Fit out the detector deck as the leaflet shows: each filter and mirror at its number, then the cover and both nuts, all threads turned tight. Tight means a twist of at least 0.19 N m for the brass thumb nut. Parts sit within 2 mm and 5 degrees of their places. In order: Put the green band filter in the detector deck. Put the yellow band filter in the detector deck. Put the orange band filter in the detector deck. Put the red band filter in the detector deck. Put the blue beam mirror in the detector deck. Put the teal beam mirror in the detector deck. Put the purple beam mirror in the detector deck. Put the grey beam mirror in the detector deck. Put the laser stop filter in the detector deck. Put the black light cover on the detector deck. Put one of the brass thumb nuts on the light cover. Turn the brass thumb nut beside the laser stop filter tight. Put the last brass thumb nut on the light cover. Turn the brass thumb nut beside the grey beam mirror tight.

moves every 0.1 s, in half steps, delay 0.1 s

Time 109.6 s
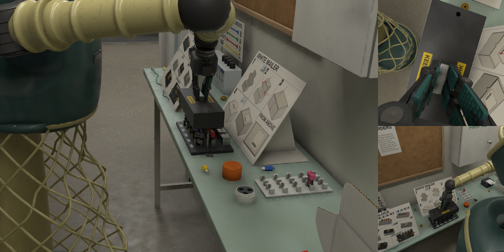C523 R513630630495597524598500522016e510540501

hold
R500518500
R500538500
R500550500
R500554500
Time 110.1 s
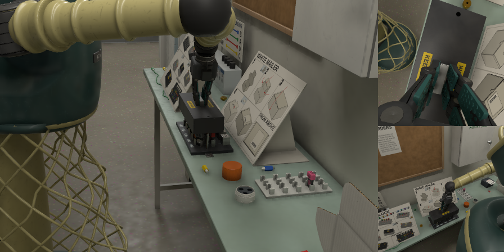C523 R513638630495597524598500522016e511544502

R498548500
R500532500
R500522498500500500500
R500516500
R500506500
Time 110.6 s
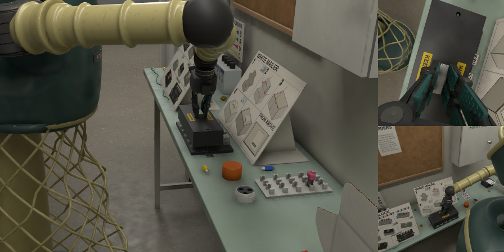C523 R513647630495597524598500522016e512548503

hold
hold
hold
R500504500
R500510500
R502510502
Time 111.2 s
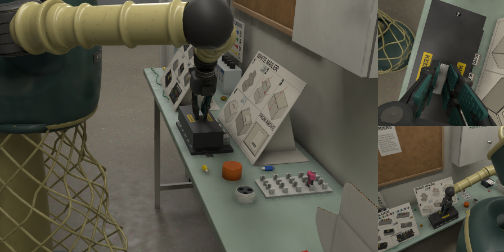C523 R513648630495597524598500522016e512550504

R502506502
R498502500
R494500498e498506494
R494498500
R496498502
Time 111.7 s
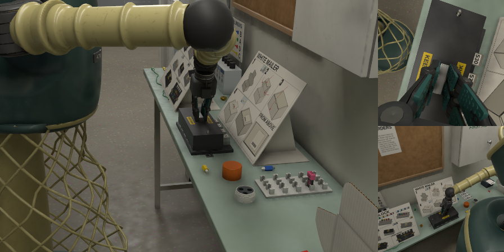C523 R513649630495597524598500522016e512551503

R500498504
R504498502
R506498498
R502500496
R498500496
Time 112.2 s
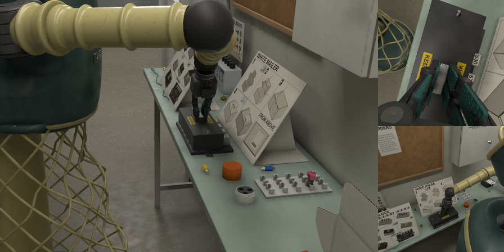C523 R514649630494597524598500522016e512551503

R494498498
R496500500
R500500502
R500502502
R500502500
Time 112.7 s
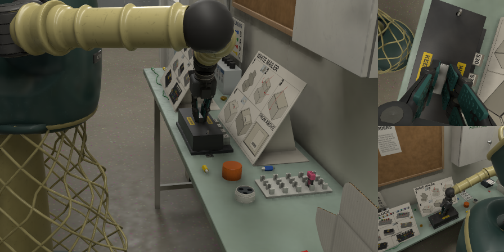C523 R513650630495597524598500522016e512551504

hold
R500500500
hold
hold
R500500500500500500510
R500500500500500500508
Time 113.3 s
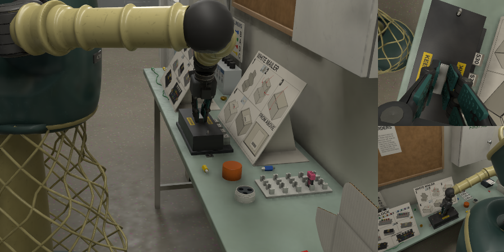C523 R513650630495597524598500522016e512551504

hold
hold
hold
hold
R498492500
R500476500
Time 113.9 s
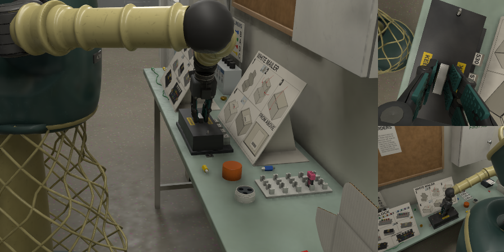C523 R513650630495597524598500522024e512551504

R500468506
R497468514500498496500
R492480532501496492516
R488498557501494488500
R483508581503494486500
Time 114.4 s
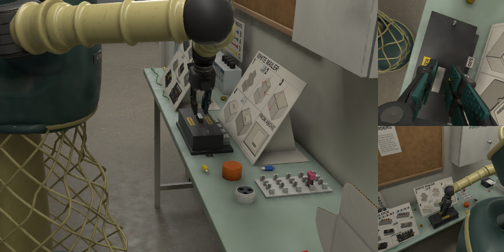C523 R512643635498597524597496524032e514546510

R480510595503494486500e524506594
R478510601501494490500e524512602
R478510601502496498500
R486514593502496504500
R499524576503496508500
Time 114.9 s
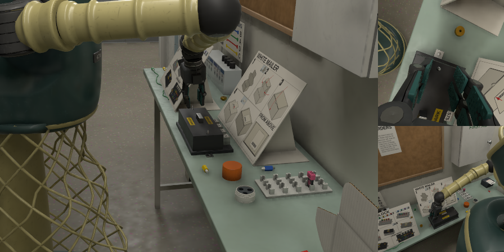C523 R507646658504597526595488528040e519548532

R508534561503496510500
R513544547503494510500
R513546549500494508500
R508542557494494506500
R503534554490496503500
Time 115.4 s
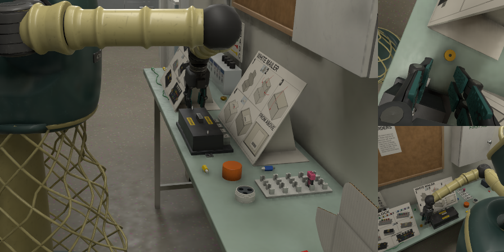C523 R509657677494597525594497533040e521562552

R500528538492498499500
R501520518496498500500
hold
hold
hold
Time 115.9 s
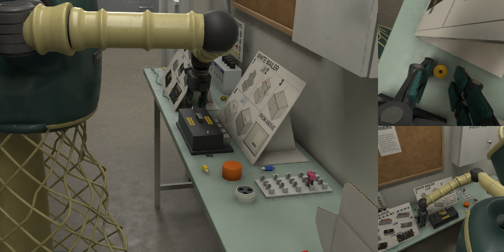C523 R510663684492598520593501536040e520565560

hold
R496500504
R494500508
R494506506
R498512502
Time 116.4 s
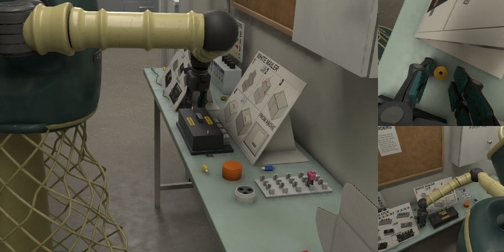C523 R509663685492598520593500535040e520565561

R500514500
R500514500
R498510500
R498506502
R500504500
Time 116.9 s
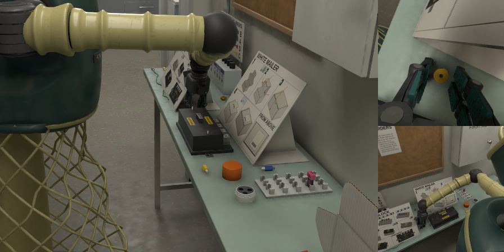C523 R509666685492598520593500536040e520567562

R500502500
hold
R498498500500500500460
hold
R500500500
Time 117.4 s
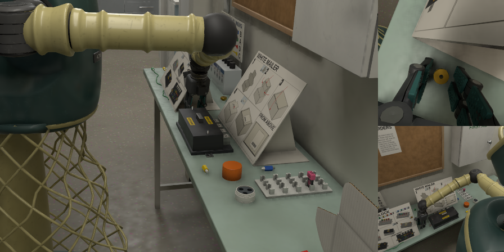C523 R509667685492598520593500536026e520567562

hold
hold
hold
R500488500
R500476498
R503468488502492500500
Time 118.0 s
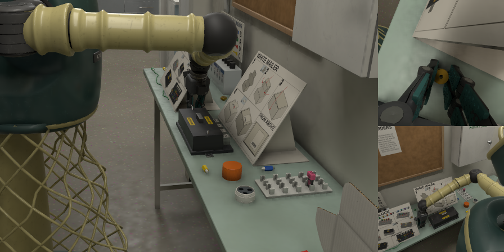C523 R509665685492598520593500535021e520566561

R506468474506484500500
R511470459508472502500
R511470451508462502500
R509472458508456500500
R504474470504452496500
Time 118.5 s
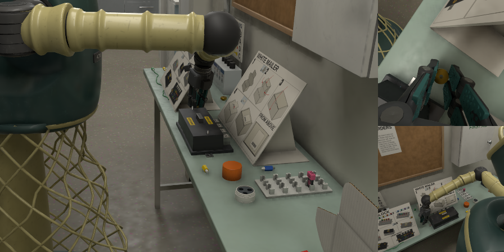C523 R511656676486596523582498557021e521565547

R499474486500452494500
R496476496499452492500
R496478498497450490500
R496480496499450492500
R497480492500452494500
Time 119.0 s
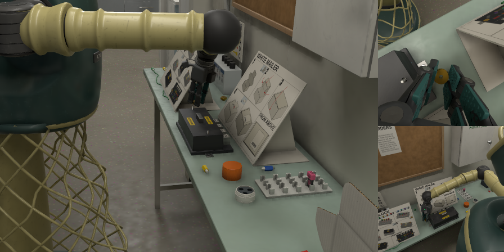C523 R510650673484597516546493588021e521561547

R499482486500452494500
R499484484500452494500
R497484484502450494500
R497484484502450494500
R497486486502450494500
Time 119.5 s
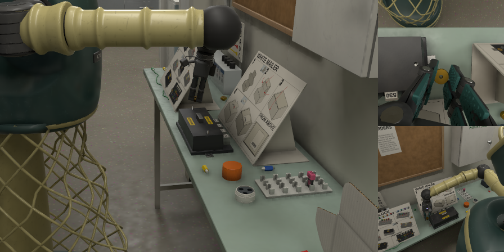C523 R510645668483598510501490600021e521559546

R497488488500450496500
R497490488498452496500
R495492488498452498500
R495494488500450498500
R497496486500450498500
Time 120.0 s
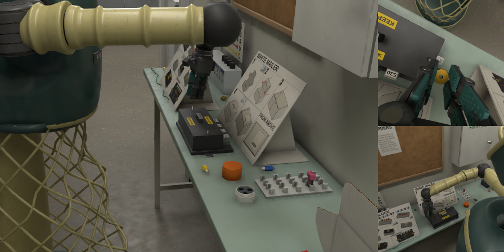C523 R509642665484599502454491589021e521558547

R497496482500452496500
R495496480500452496500
R493498480500450496500
R495500484498450496500
R497502492496452496500
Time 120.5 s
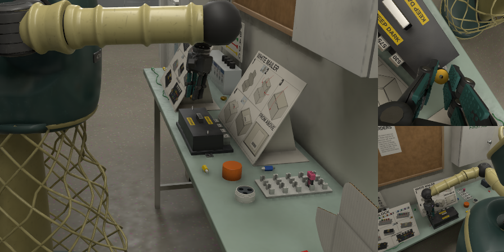C523 R508642660488599496418493557021e521556546

R498504502492454496500
R497506510488454495500
R499508514486456497500
R499510516486462497500
R499510514490474499500
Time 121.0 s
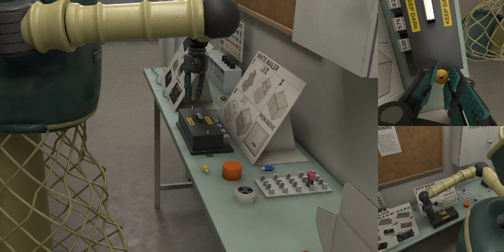C523 R507643661495599484402499521021e520554554

R499510508494484500500
R502506502
R500502502500498498500
hold
R500498500
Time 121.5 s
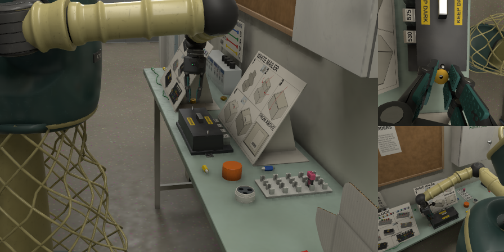C523 R507645663499598479400500507021e520553561

hold
hold
R499502486
R498502474
R497502478
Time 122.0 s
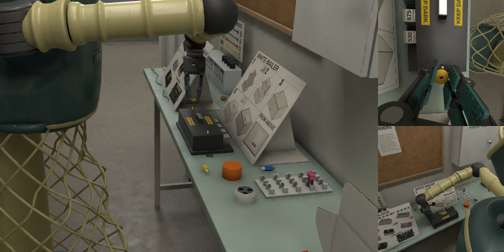C523 R507645662499598479400500507021e520553560

R499504492500500502500
R500508502e502514498
R500508502
R500508500
R500506500
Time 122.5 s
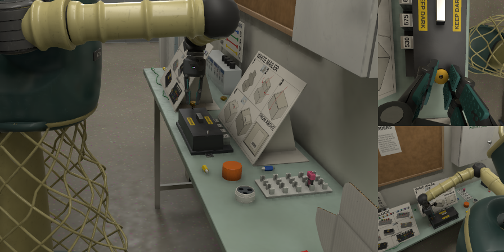C523 R507647659498598479400499507021e520555557

R500502500
hold
hold
hold
R500504500
R500508500
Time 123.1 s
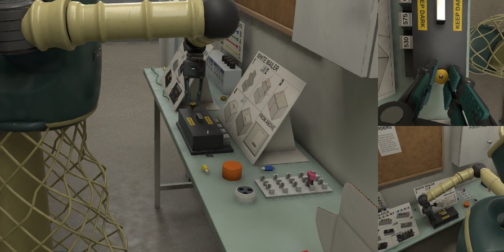C523 R507648659498598479400500507021e520555557

R500506500
R500504498498500498513
hold
hold
hold
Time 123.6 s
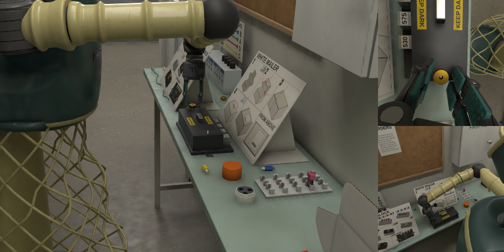C523 R507649659499598478400500507034e520556558

R500500500502500500500
R500500500512500501500
R498502498524500500500
R498502494528500498500
R498502494526500498500
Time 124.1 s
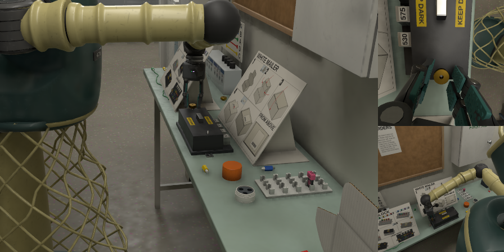C523 R507650658500600492400500507034e521558549

R500500498518500499500
hold
R500500502
R500502502500500500466
R500500500
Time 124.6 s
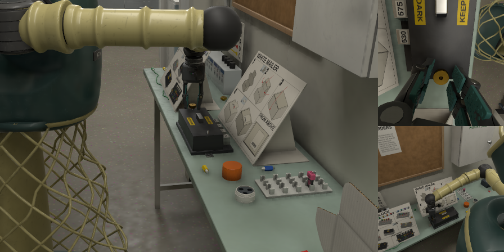C523 R507650658500600500400500507028e521560543

hold
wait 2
R500500500
R500502498500504500500
R500502498500524500500
R500502498500548500500
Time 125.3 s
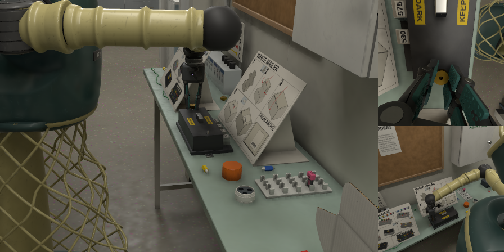C523 R507650658500600500400500508021e521560543

R500502498500574500500e500510496
R500502500500594500500
R500502500500602500500
R500502500500602500500e500512498
R500502500500602500500
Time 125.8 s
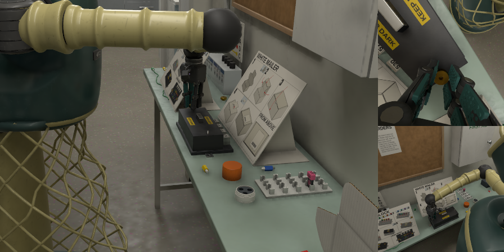C523 R507650658500600500438500578021e521562543

R500502498500602500500
R500502500500602500500e500510498
R500502500498602500500
R500502500500602500500
R500502500500600500500
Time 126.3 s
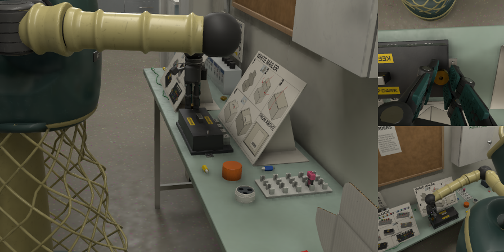C523 R507650658500600500521500598021e521564542

R500502500500600500500e498520496
R500502500500602500500
R500502500500602502500
R500502500500602500500
R500502500500602500500e500516498
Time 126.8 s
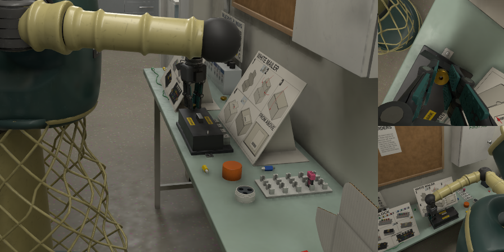C523 R507650658500600500592500538021e521567541

R500502500500602500500
R500502500500600500500
R500502500500602500500e498520498
R500502500500602500500
R500502500500602500500
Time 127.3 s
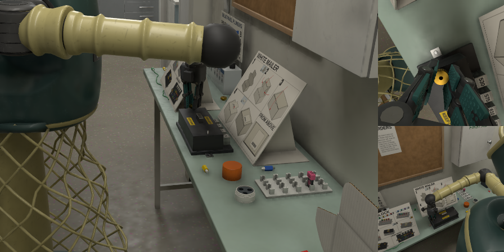C523 R507650658500600500583500445021e520571541

R500502500498602500500
R500502500500600500500e498520496
R500502500500600500500
R500502500500602500500e498522498
R500502500500602500500
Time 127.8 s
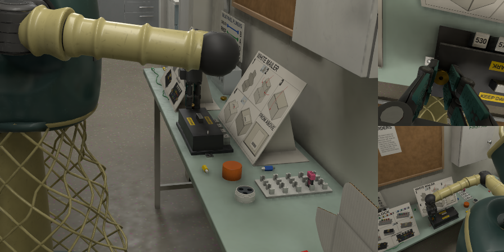C523 R507650658500600500492500400021e520576540

R500502500500600500500e496526498
R500502500500582500500
R500502500500560500500
R500502500500534500500
hold
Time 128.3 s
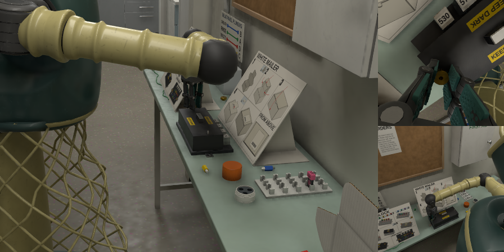C523 R507650658500600500426500433021e519581539

hold
R500500500500500500513
R500500500500496500500
R500500500500474500500
R500498500500450500500
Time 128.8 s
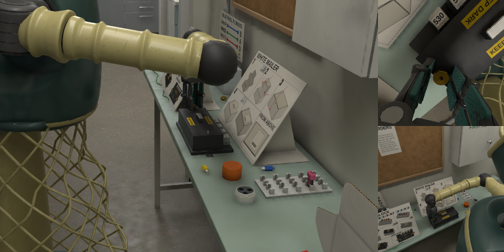C523 R507650658500600500427500432034e520580539

R500498500500426500500e502486502
R500500500500408500500
R500500500500400500500e502484502
R500498500500398500500
R498500500500400500500
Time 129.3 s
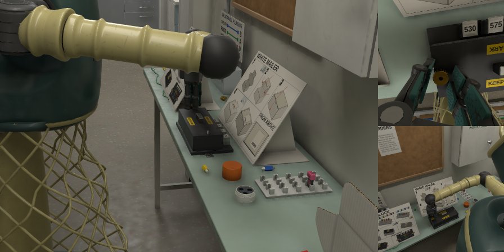C523 R507650658500600500488500401034e520576540

R500500500500400500500e502482502
R500500500500398502500
R500500500500398502500e502486502
R500500500500398500500
R498498500500398500500
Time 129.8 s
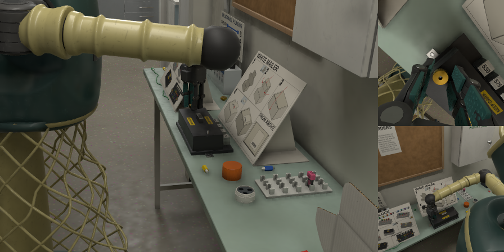C523 R507650658500600500576500434034e521571541

R500496502502400500500e500488502
R500500502502400500500
R500502500500398500500
R500502500500398500500e500494502
R500498500500400500500
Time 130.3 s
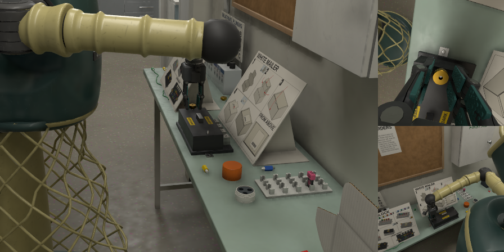C523 R507650658500600500597500526034e521567542

R500500498500398500500
R498500500500398500500e502492502
R500498500500398500500
R500498500500398502500
R500498500500400500500
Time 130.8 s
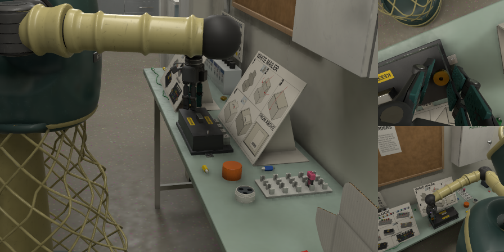C523 R507650658500600500533500595034e521565542

R500500500500400500500e502494502
R500500500500398500500
R500502500500398500500
R500500500500398500500e500496502
R500498500500400500500
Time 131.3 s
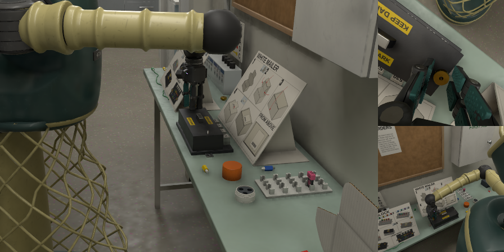C523 R507650658500600500433500574034e521561543

R500500500500402500500
R500500500500418500500
R500500500500438500500
R500500500500468500500
R500498500500490500500
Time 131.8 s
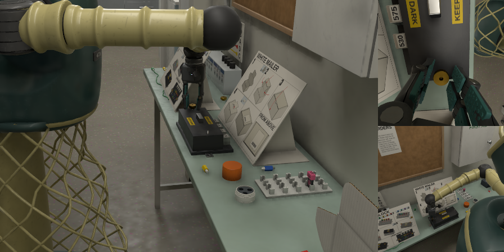C523 R507650658500600500400500508034e521559544

hold
R500500502500500500466
hold
hold
hold
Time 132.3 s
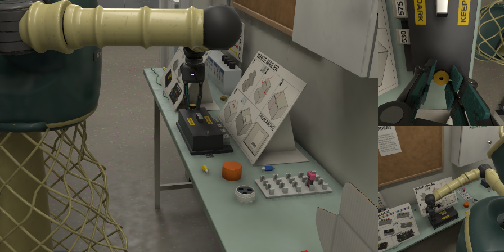C523 R507650658500600500400500506021e521559544

R500500500500506500500e500510498
R500500500500524500500
R500500500500548500500
R500500500500574500500
R500500500500592500500
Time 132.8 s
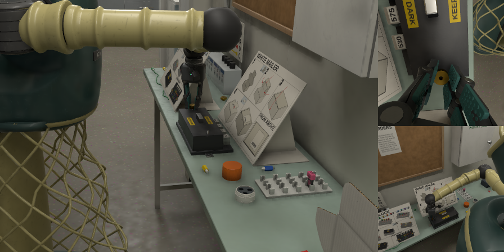C523 R507650658500600500405500532021e521561543

R500500500500600500500e500512494
R500500500500602500500
R500500500500602500500
R500500500500602500500e500506498
R500500500498602500500
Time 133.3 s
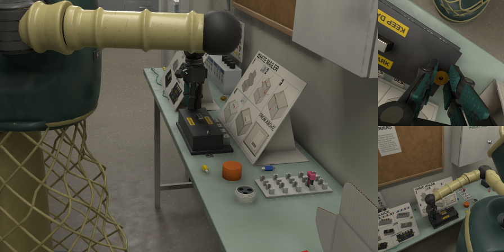C523 R507650658500600500472500596021e521563543

R500500500498602500500
R500500500500602500500
R500500500498600500500
R500500500498602500500e498522496
R500500500500602500500
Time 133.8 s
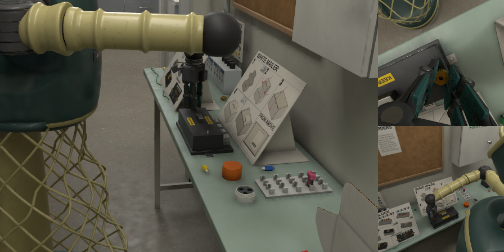C523 R507650658500600500564500577020e521565542

R500500500500602500500
R500500500500602500500
R500500500500602500500e500516496
R500500500500602500500
R500500500500602500500e498520498
